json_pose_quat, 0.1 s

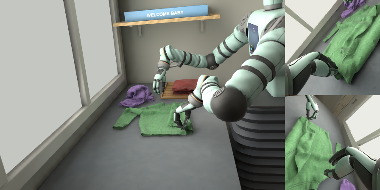R 509 -139 878, 0 0 -100, 50 87 0, 23, tips 13 22 105, 17 57 105, 4 57 105. L 382 137 818, 0 0 -100, -100 7 0, 0, tips 13 -38 105, 19 -46 105, 4 -46 106. Base. Camera 323 1092 1290, 21 -92 -32, -98 -19 -9
{"right": {"position": [0.509, -0.139, 0.878], "rotation": [0.001, 0.258, 0.966, 0.000], "gripper": 0.023, "thumb": [0.013, 0.022, 0.105], "index": [0.017, 0.057, 0.105], "middle": [0.004, 0.057, 0.105]}, "left": {"position": [0.382, 0.137, 0.818], "rotation": [0.001, -0.682, 0.731, 0.001], "gripper": 0.000, "thumb": [0.013, -0.038, 0.105], "index": [0.019, -0.046, 0.105], "middle": [0.004, -0.046, 0.106]}, "base": [0.000, 0.000, 0.000]}

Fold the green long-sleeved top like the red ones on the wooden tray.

{"right": {"position": [0.509, -0.139, 0.877], "thumb": [0.013, 0.022, 0.104], "middle": [0.003, 0.058, 0.105]}, "left": {"position": [0.389, 0.139, 0.812], "rotation": [0.005, -0.701, 0.713, 0.001], "gripper": 0.001, "thumb": [0.015, -0.059, 0.095], "index": [0.017, -0.034, 0.099], "middle": [0.004, -0.038, 0.102]}}
